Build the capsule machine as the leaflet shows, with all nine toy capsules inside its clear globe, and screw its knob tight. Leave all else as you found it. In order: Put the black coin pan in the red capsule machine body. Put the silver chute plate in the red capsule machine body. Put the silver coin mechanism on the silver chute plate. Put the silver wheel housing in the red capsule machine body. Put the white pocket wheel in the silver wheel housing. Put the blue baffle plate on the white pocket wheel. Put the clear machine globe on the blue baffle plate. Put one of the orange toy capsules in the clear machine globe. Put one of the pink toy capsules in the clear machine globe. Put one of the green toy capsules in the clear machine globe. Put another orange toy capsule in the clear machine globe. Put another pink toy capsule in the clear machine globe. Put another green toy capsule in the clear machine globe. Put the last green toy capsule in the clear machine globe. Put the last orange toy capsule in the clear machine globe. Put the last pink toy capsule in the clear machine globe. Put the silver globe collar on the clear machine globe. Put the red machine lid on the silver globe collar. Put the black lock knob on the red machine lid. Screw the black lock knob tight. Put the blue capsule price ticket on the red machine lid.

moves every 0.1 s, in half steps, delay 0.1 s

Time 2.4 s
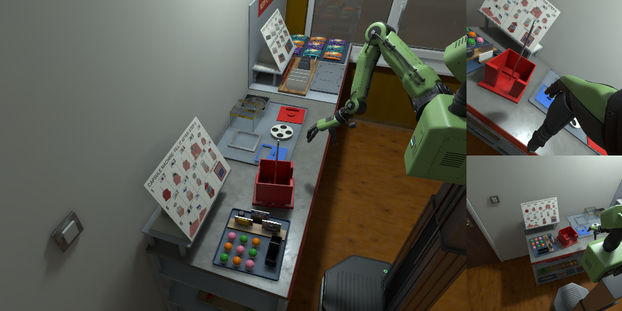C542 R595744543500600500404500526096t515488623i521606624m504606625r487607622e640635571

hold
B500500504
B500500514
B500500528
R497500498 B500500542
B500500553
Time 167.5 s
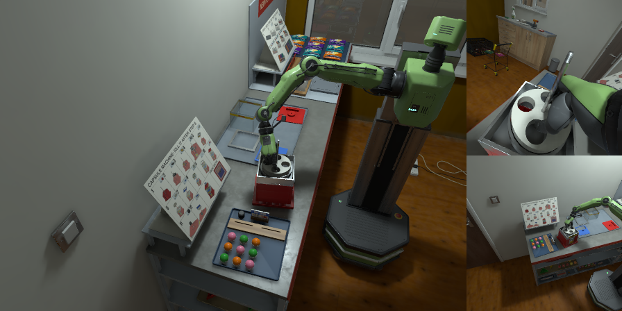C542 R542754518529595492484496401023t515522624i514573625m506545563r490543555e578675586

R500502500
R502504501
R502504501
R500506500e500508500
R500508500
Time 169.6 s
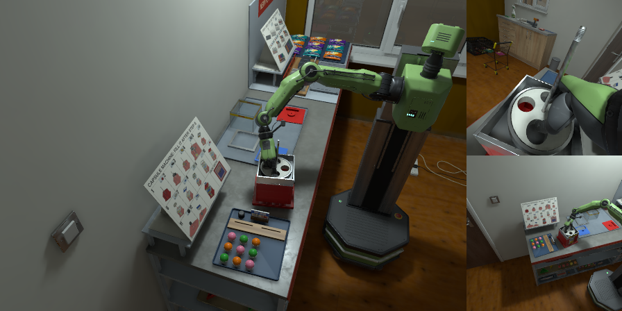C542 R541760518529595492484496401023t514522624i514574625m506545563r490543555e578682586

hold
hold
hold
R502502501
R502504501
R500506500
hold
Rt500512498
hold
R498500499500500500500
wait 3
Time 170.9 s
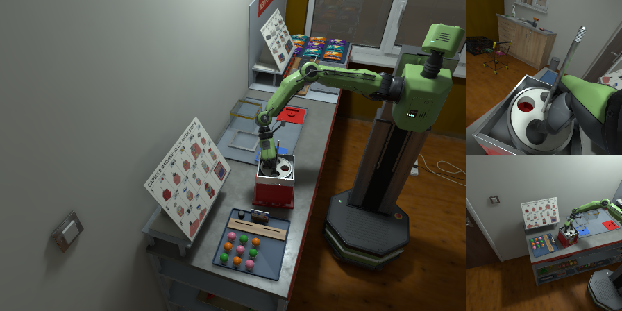C542 R541760518529595492484496401024t515520624i515574625m506545563r490543555e578682586

hold
Ri502487497
R500502500t500506499i501494499
Rt500499500i500501500
Rt500498500i500502500
Rt500497500i500503500
Rt500497500i500503500
Rt500494500i500506500m500499503r500499503
Ri500504500m500498507r500497506
Rt500496500i500503500m500498507r500497507
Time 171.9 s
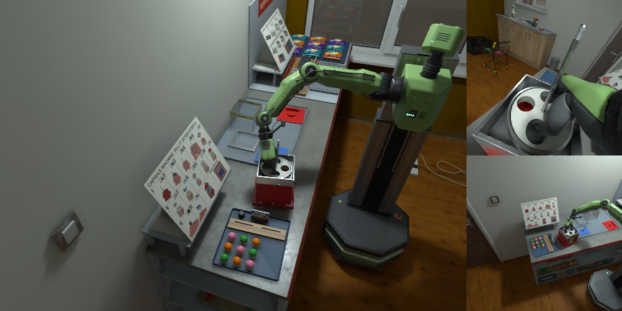C542 R541761518529595492484496401033t515514624i515580625m506544566r490542558e578682586

Rm500500506r500499506
Rm500500505r500500504
R500492500499500497500r500500503
R502480501498498495500m500500502
R496470507499500493500
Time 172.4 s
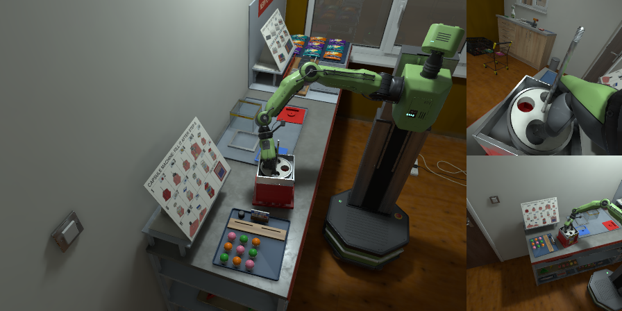C542 R541759518530595491484496401035t515512624i515581625m506543574r490540565e578682586

R488468514498502492500
R477466528497504489500
R470464545496504486500
R468466565495506484500
R476472583494506478500t500501500i500499500
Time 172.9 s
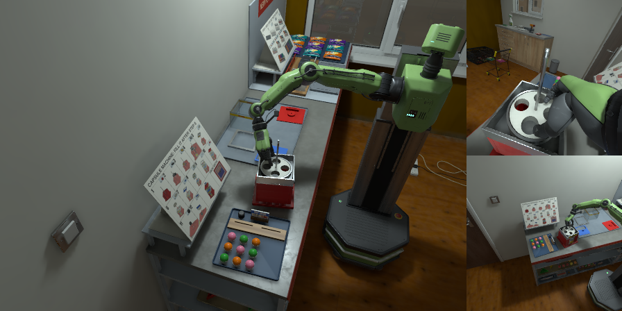C542 R535750527540591487481495402035t515512624i515581625m506543574r490540566e578684589

R489488597494504474500t500502500i500498500
R502502602494504474500t501507500i501493500m500500499r500500499e501542539
R511520600496504475500t500502500i500498500m500500501r500500501
R517532597497504477500t500507499i500493499m500500499r500500499
R523546593496504479500t500499500i500501500m500500501r500500501
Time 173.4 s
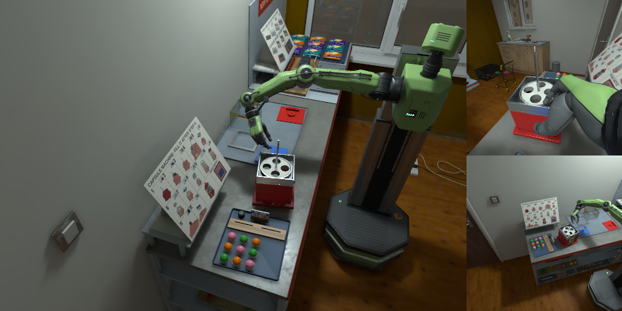C542 R536751553558579481475495403027t515517624i515576625m506543574r490540566e579695600

R527550586497504480500t500499500
R529554583499506481500
R532554578498506483500
R532552570499508486500
R529544562500506488500
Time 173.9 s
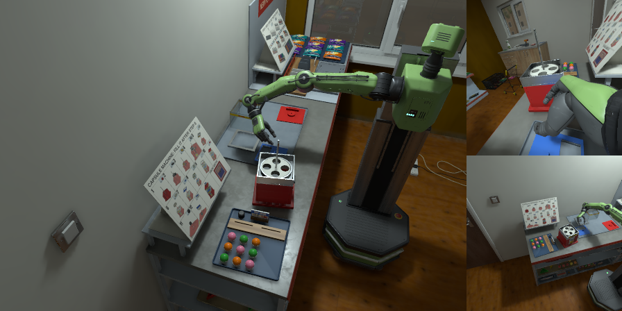C542 R544765574569568475468497405029t515517624i515577625m506543575r490540566e582707611

R526536551500504491500
R521528540499504493500
R514516524500504496500
R506506510
hold
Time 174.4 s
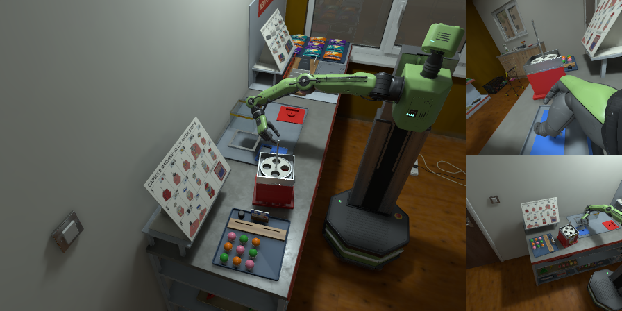C542 R549771583571564472465498406029t515517624i515577625m506543575r490540566e585712615

R501500498
hold
R500504500e500506500
R500518500e500520500
R500536500e500534500
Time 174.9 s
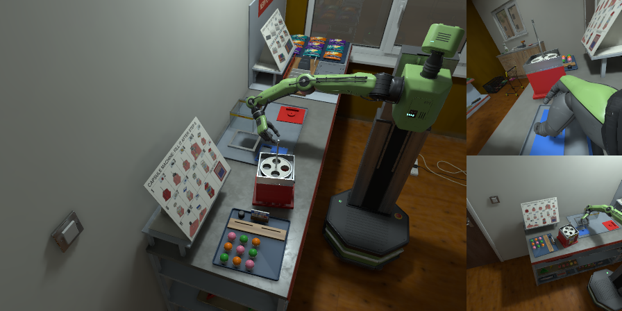C542 R549773583571565472465498406029t515517624i515577625m506543575r490540566e585713615

R500550500e502544501
R500554500e502548501
R500548500e500546500
R500538500e499544497
R498522499e499530497
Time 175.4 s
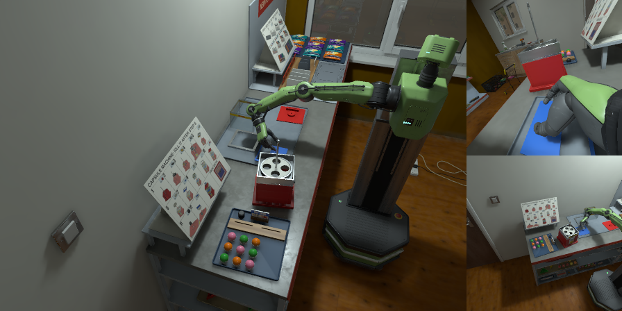C542 R549785583571565472465498406029t515517624i515577625m506543575r490540566e585725615

hold
hold
R503498499
hold
hold
R498506499503500502500
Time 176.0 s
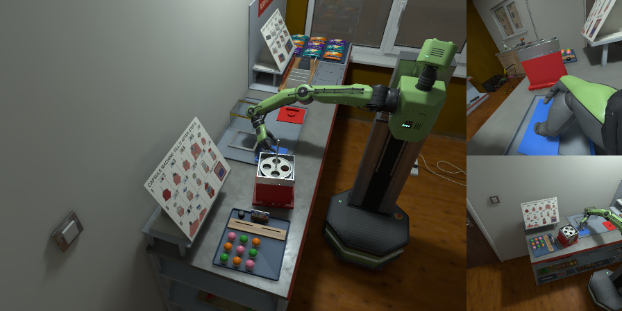C542 R549786583571564472465498406029t515517624i515577625m506543575r490540566e585727615

R494514494507500508500
R491522492509498512500
R492526493509500512500
R496528495508500511500
R498528499504500509500
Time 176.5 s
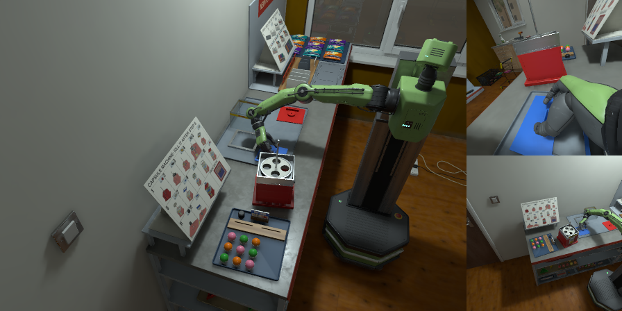C542 R547791582566571477465502406029t515517624i515577625m506543575r490540566e584725614

R500520500502500508500
hold
R500502500
Rt500501500
Rt500505500i500495500
hold
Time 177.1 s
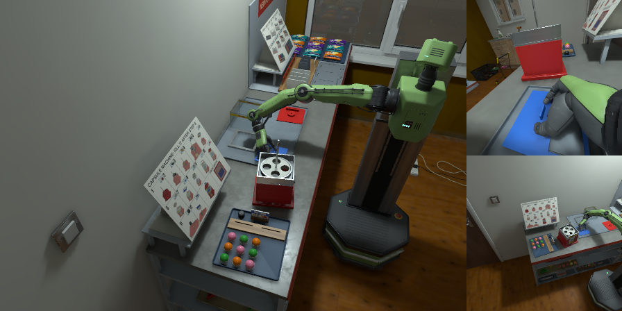C542 R547795582563574478465501406028t515517624i515577625m506543575r490540566e584725615

Rt500504500i500495500
Rt500503500i500496500
Rt500503500i500496500
Rt500503500i500496500
Rt500503500i500495500
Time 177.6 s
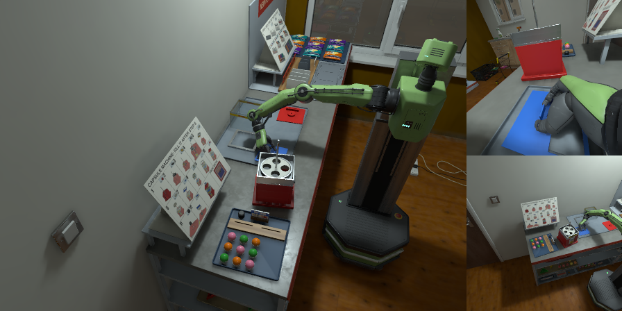C542 R547795582563574478465501406019t515523624i516570625m506543575r490540566e584725615

Rt500503500i500495500
Rt500504500i500495500
Rt500503499i500496499m500500499
Rt501510498i501490497m500500497r500500498
Rt501517496i502484495r500500497
Rt501518495i502483494m500500497r500500497
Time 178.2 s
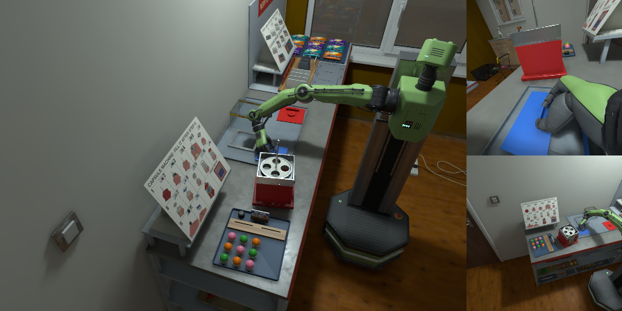C542 R547795582563574478465501406014t515526624i515566625m506544572r490540564e584725615

Rt501519495i502482495m500500497r500500497
Rm500500497r500500497
Rm500500497r500500497
Ri503482494m500500497r500500497
R500498500
R500490500m500500497r500501497e500492500
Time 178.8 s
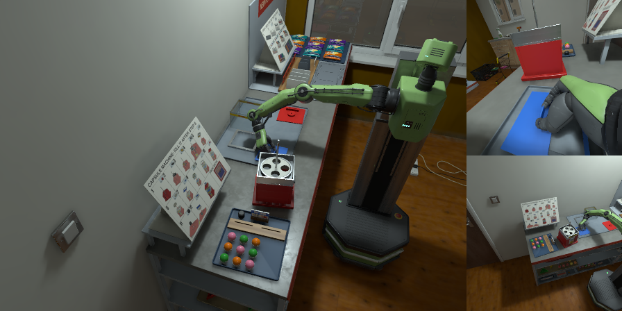C542 R547795582563574478465501406014t515526624i515565625m506544567r490540559e584725615

R501480498e500480500
R503470499m500500497e500470500
R503462499m500501498r500501499e500464500
R502454501e500458500
R500446500e499454497
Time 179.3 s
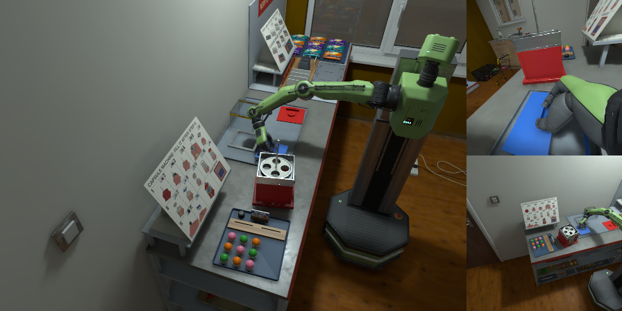C542 R547788582563574478465501406014t515526624i515565625m506544563r490542556e584717615

R500440500r500501499e497450496
R503442499e499452497
R504450500e500454500
R504452500e500454500
R503452499e500454500
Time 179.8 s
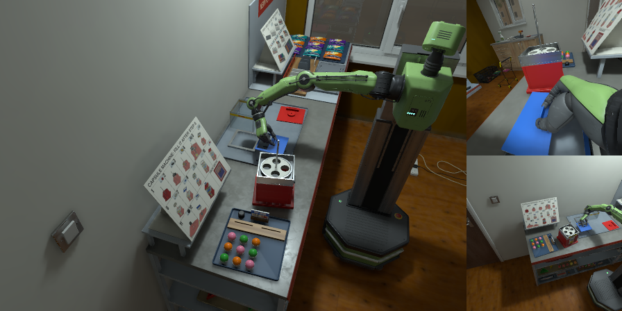C542 R546774582564574478466501406014t515526624i515565625m506545563r490543555e584704614

R503452499e500454500
R503452499e500454500
R503452499e500454500
R503450499e500454500
R503450499e500454500
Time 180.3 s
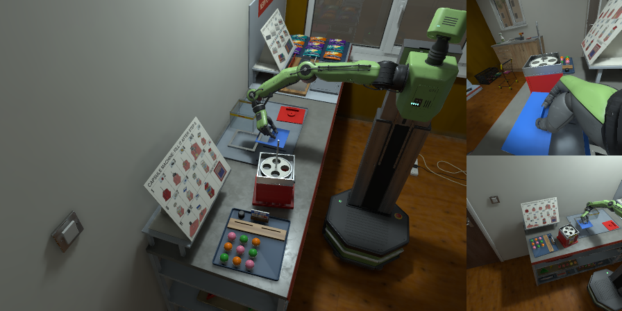C542 R546761582564574478466501406014t515526624i515565625m506545563r490543555e584692614

R503452499e500454500
R503450499e500454500
R504450500e500454500
R503450499e500454500
R503450499e500454500
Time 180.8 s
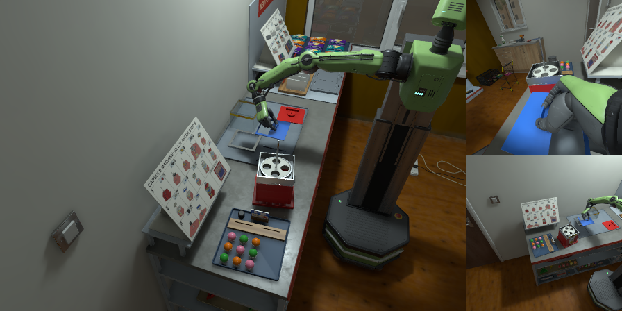C542 R546749582564574478466501406014t515526624i515565625m506545563r490543555e584679614

R503450499e500454500
R503452499e500454500
R504452500e500454500
R504450500e500454500
R502454501e500454500
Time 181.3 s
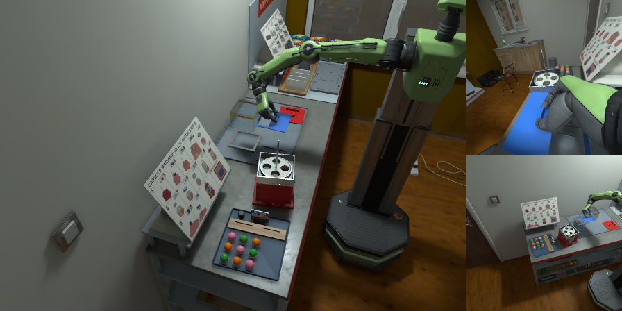C542 R546736582564574478466501406014t515526624i515565625m506545563r490543555e584667614

R503462499e501456503
R503472499e501466503
R502482501e502480501
hold
hold
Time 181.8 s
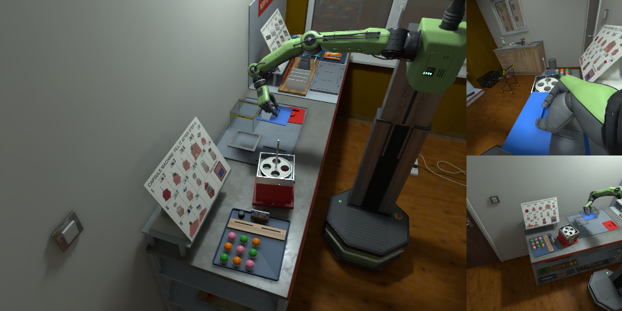C542 R547729582563574478465501406014t515526624i515565625m506545563r490543555e584659615

hold
hold
hold
B504500500
B517500500
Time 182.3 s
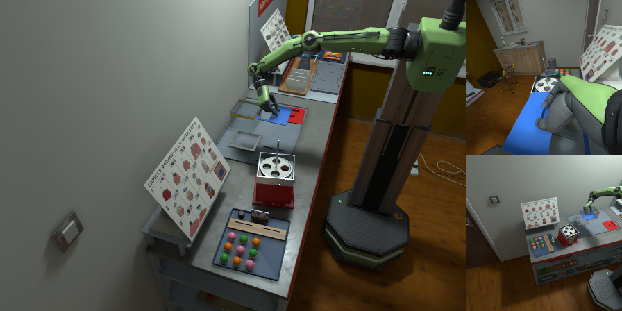C542 R547729582563574478465501406014t515526624i515565625m506545563r490543555e584660614

B533500501
B545500501
B548500502
B543500502
B530500501
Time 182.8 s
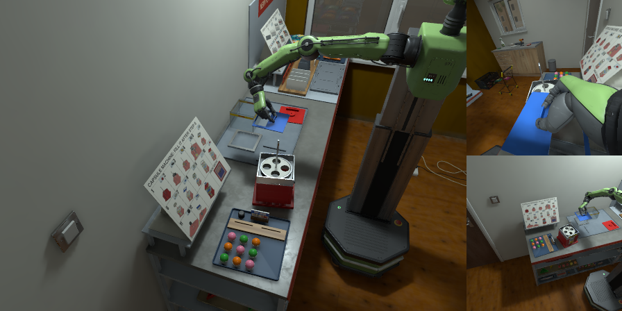C542 R539729562563574478466502406014t515526624i515565625m506545563r490543555e577659594

hold
hold
hold
hold
hold
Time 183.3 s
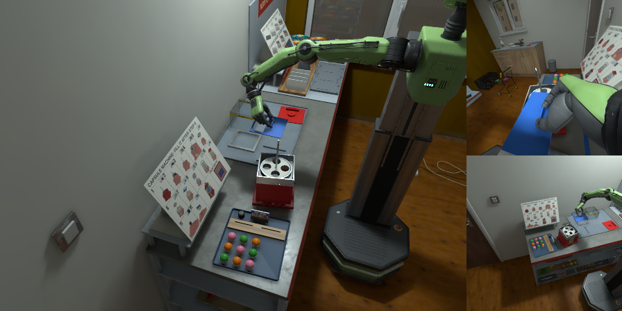C542 R538729559563574478466501406014t515526624i515565625m506545563r490543555e576660592

R498500492
hold
hold
hold
hold
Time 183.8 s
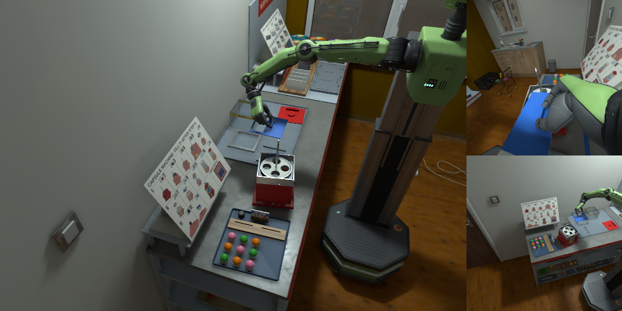C542 R538729558563574478466501406014t515526624i515565625m506545563r490543555e576659592

R498496495
R497482480500494500500
R498464462497488501500
R498444442496482500500
R498434426498478499500
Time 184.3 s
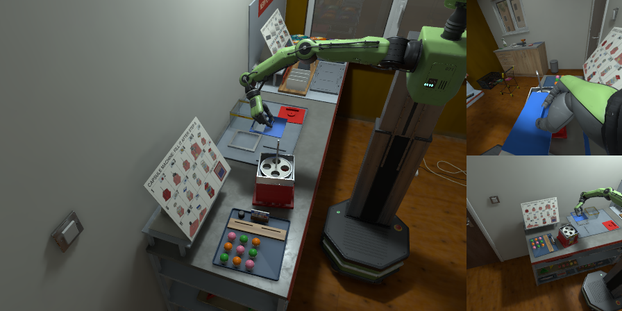C542 R537724553564574481471500404014t515526624i515565625m506545563r490543555e573656588

R502436414498478499500
R511448410498482499500
R524468408498486499500
R536482408499490497500
R542492416498494495500
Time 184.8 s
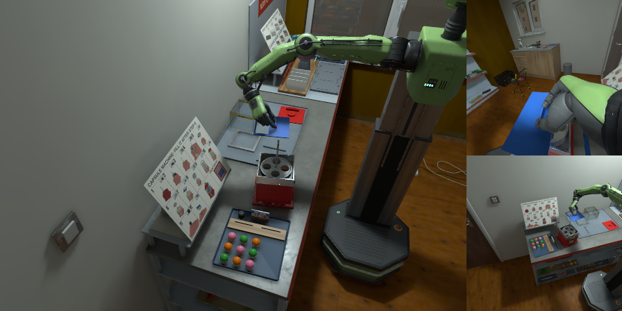C542 R541711531567573491488499401014t515526624i515565625m506545563r490543555e570646577

R544498430498496495500
R538500448498498495500
R530500462498500495500
R516498479
hold
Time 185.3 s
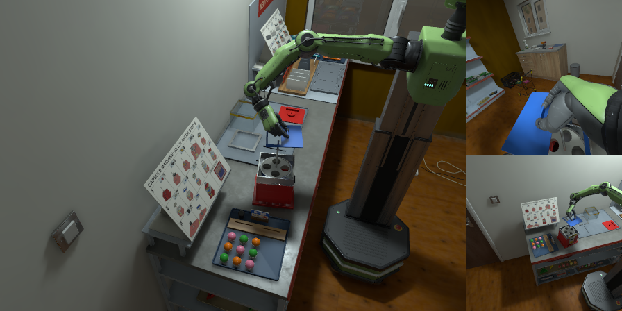C542 R551711516571570493491499400014t515526624i515565625m506545563r490543555e570643575

R501500498
hold
R497498501
R484490505502504501500
R472482509503506504500
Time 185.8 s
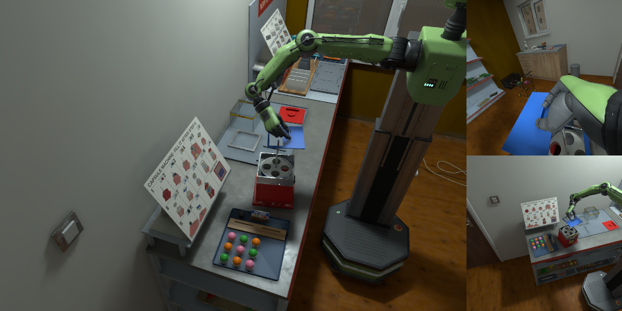C542 R550710516571570492490499401014t515526624i515565625m506545563r490543555e570643575

R470480508503506504500
R475484507502506501500
R486492504
hold
hold
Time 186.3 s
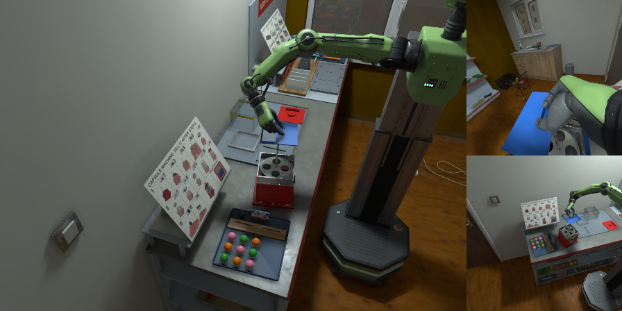C542 R544707517569571490485501401014t515526624i515565625m506545563r490543555e570642575

hold
R500510500e500510500
R500526500e500526500
R500536500500500500500e500536500
R500534500e500534500
